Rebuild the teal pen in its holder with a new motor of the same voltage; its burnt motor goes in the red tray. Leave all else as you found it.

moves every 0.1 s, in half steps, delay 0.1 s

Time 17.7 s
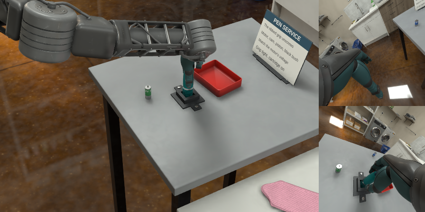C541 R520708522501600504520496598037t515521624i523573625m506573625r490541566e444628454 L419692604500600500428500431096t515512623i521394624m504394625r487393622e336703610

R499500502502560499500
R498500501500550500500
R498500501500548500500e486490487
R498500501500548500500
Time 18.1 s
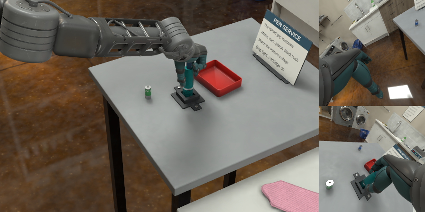C541 R519708522503600503559496581037t515521624i523573625m506573625r490540566e439625450 L420692604500600501428501431096t515512623i521394624m504394625r487393622e336703610

R499498502502548499500
R498500501500548500500
R501500502500548500500e496510495
R501500502500548500500
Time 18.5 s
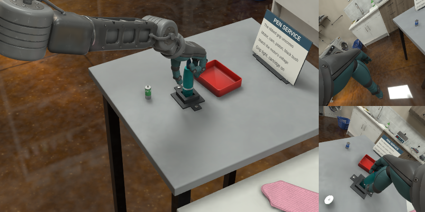C541 R519708523503600502583496556037t515521624i523573625m506573625r490540566e438624449 L420692604500600501428501431096t515512623i521394624m504394625r487393622e335703610

R501500502500548500500e504520501
R500502500500564500500e511526507 Le502500499
R501500502500584500500
R501498504500600500500
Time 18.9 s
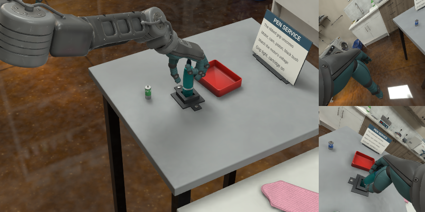C541 R519708523503600501597496524037t515521624i523573625m506573625r490540566e439628450 L420692604500600501428501431096t515512623i521394624m504394625r487393622e336703610

R503498503500608500500
R503498503500614500500
R501502502498616501500
R501502504498616501500e565516593
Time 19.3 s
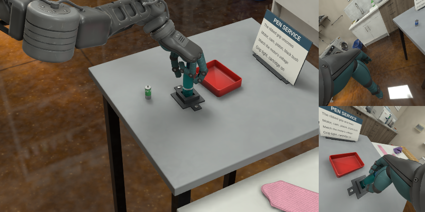C541 R519708523503600499587497450037t515521624i523573625m506573625r490540566e450632461 L420692604500600501428501431096t515512623i521394624m504394625r487393622e336703610

R501500504499616502500
R502498501499616502500
R500502500499616502500
R501502502499602502500
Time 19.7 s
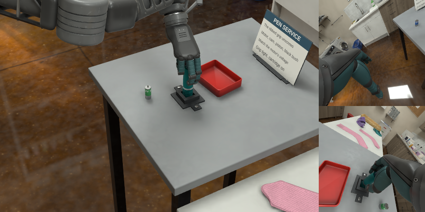C541 R520708523501600497520497402037t515521624i523573625m506573625r490540566e462635480 L420692604500600501428501431096t515512623i521394624m504394625r487393622e336703610

R501500502501578502500
R500500500500548500500
R499502498500522500500
hold
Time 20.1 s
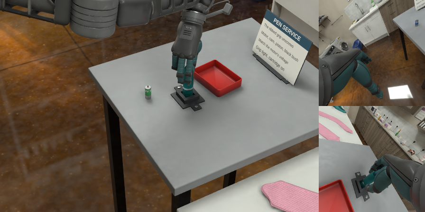C541 R520708523498600497462497408037t515521624i523573625m506573625r490540566e466639490 L420692604500600501428501431096t515512623i521394624m504394625r487393622e336703610

R500500500
hold
Rt500505500i500495500m500495500
hold
Rt500505500i500495500m500495500
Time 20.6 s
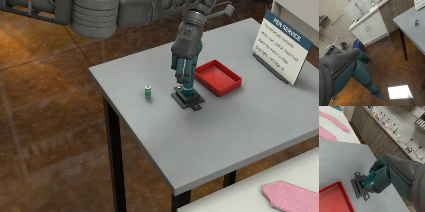C541 R520708523498600497459497409036t515522624i523572625m506572625r490540566e466639491 L420692604500600501428501431096t515512623i521394624m504394625r487393622e336703610

Rt500504500i500495500m500495500
Rt500504500i500495500m500495500
Rt500504500i500495500m500494500
Rt500501500i500499500m500499500
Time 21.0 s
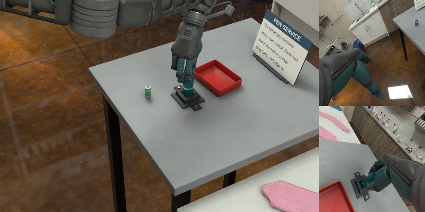C541 R520708523498600497460497409024t515527624i524566626m506566626r490540566e466639491 L420692604500600501428501431096t515512623i521394624m504394625r487393622e336703610

Rt500505499i500498499m500498499r500500499
Rt500510497i499496498m500496497r500500497
Rt501512496i499494498m499494497
R500500500500490500500t501511497r500500497
R500500500500470500500i499493498r500500497
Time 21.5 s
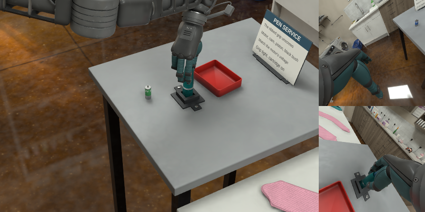C541 R520708523498600497460497408021t516529624i524566625m506565625r490540563e466639490 L419692604500600501428501431096t515512623i521394624m504394625r487393622e336703610

R498500501500444500500i499493499e494484473
R498500501500414500500r500500497
R498500499500394500500r500500497
R498500499500386500500
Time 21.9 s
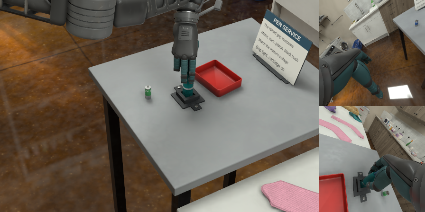C541 R520708523500600497498497400021t516529624i524565626m506564625r490540560e464636484 L420692604500600501428501431096t515512623i521394624m504394625r487393622e335703610

R498500499500386500500t500511497r500501497
R496502499500386500500
R496502499502384499500
R498502499502384499500m501495499r499501499
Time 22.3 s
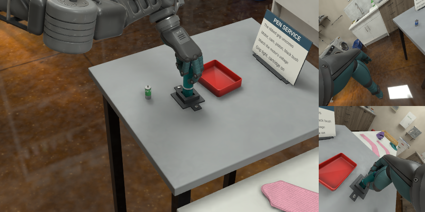C541 R519708523503600497573496432021t515529624i524565626m506564625r490541557e455633467 L420692604500600500428501431096t515512623i521394624m504394625r487393622e335703610

R498502499500388500500e433482430
R498502499501398502500
R498502499502408501500
R499502498502424501500
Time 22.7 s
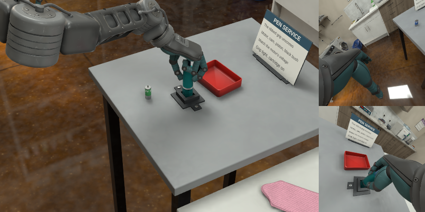C541 R519708523504600500599496515021t515529624i524565626m507565625r489542556e439628450 L420692604500600500428501431096t515512623i521394624m504394625r487393622e336703610

R501502498502442499500e490478495
R501502498500452500500
R501502498501452502500
R501502498501452502500
